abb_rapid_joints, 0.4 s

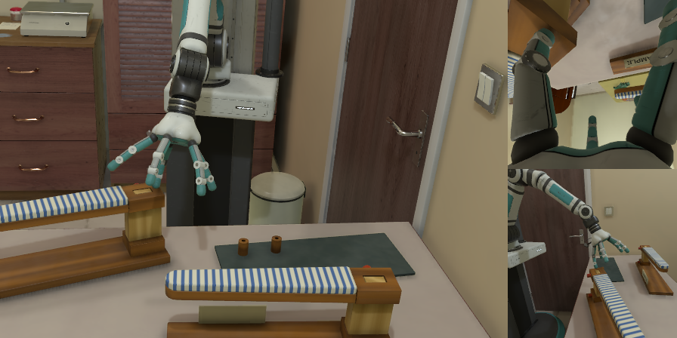R joints -4 25 102 -18 24 -5, 718 20 1021, 51 -9 -86, 79 43 43, 158, tips 0 -89 147, 112 -37 129, 53 73 147, -53 73 147, -112 -36 129. Torso joints 677. Base. Camera 1856 264 1629, -90 -5 -44, -9 99 6
MoveAbsJ [-4.4,24.9,101.9,-18.2,24.0,-5.1], vmax, fine, tool0;
g_MoveTo 158.1;
Set_thumb [0.0,-89.5,146.8];
Set_index [112.4,-36.6,129.0];
Set_middle [53.1,73.0,146.7];
Set_ring [-52.8,73.0,146.6];
Set_little [-112.3,-36.5,129.1];
Set_torso [677.1];
Set_base [0.0,0.0,0.0];

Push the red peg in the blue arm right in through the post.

MoveAbsJ [-4.1,24.3,103.2,-17.7,21.9,-5.1], vmax, fine, tool0;
Set_thumb [0.0,-89.9,146.6];
Set_index [112.5,-36.7,128.9];
Set_middle [53.1,72.9,146.8];
Set_ring [-52.7,73.0,146.6];
Set_little [-112.1,-36.0,129.4];
